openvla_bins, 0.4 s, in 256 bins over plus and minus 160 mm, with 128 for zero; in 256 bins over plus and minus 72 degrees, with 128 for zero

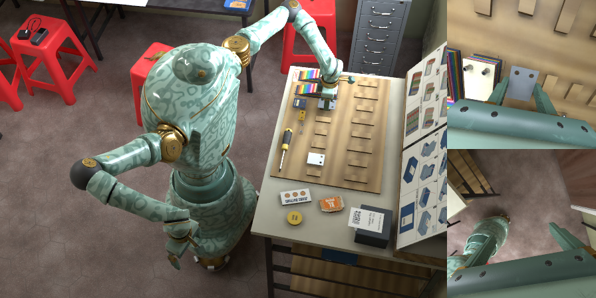R -113 320 1595, 9 57 82, -51 73 -45, 110. L 434 -194 2113, 9 57 82, -25 81 -54, 51. Base. Camera 1701, -9 -57 -82

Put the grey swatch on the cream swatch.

128 128 128 128 128 128 255 134 79 126 128 128 128 97 128 128 128
